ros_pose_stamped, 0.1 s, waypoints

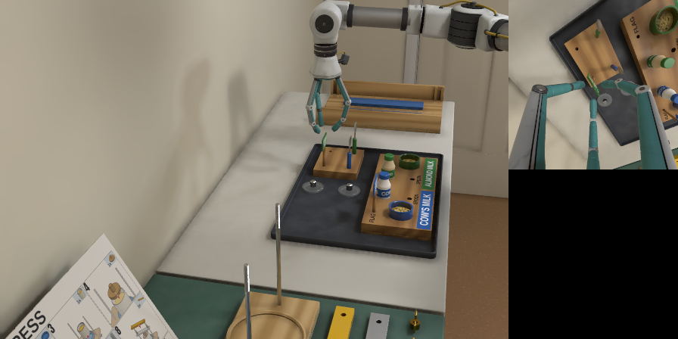R 676 -366 145, 0 -1 -100, -58 82 -1, 39, tips 0 -26 199, 22 13 199, -23 13 199. Base. Camera 229 1260 836, 34 -83 -44, -93 -36 -3
pose: {position: {x: 0.6758, y: -0.3661, z: 0.1452}, orientation: {x: 0.302, y: -0.953, z: 0.003, w: 0.002}}
gripper: {position: 0.0390}
thumb: {thumb_x: 0.0000, thumb_y: -0.0258, thumb_z: 0.1992}
index: {index_x: 0.0224, index_y: 0.0126, index_z: 0.1994}
middle: {middle_x: -0.0226, middle_y: 0.0131, middle_z: 0.1993}
base: {forward: 0.0000, left: 0.0000, turn_left: 0.000}

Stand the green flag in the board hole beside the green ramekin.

pose: {position: {x: 0.6745, y: -0.3652, z: 0.1187}, orientation: {x: 0.302, y: -0.953, z: 0.005, w: 0.004}}
gripper: {position: 0.0380}
thumb: {thumb_x: 0.0000, thumb_y: -0.0254, thumb_z: 0.1992}
index: {index_x: 0.0218, index_y: 0.0127, index_z: 0.1992}
middle: {middle_x: -0.0228, middle_y: 0.0132, middle_z: 0.1993}
base: {forward: 0.0000, left: 0.0002, turn_left: 0.000}
